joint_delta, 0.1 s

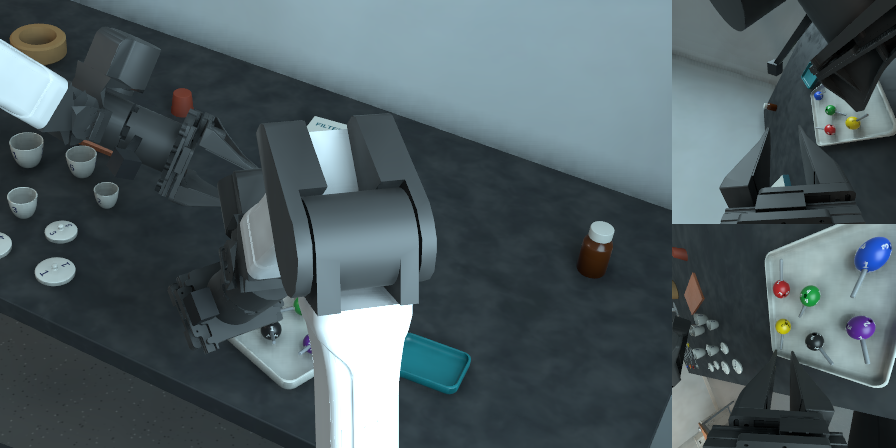R joints 35 21 125 -1 79 -104, 438 -44 44, 36 49 -79, -49 -63 -61, 18. L joints 18 41 95 -12 36 87, 502 -19 145, 20 -92 -33, -49 19 -85, 38. Camera -386 -380 852, 76 22 -61, 34 -94 8

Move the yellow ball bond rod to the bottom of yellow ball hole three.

R498523490482501500499
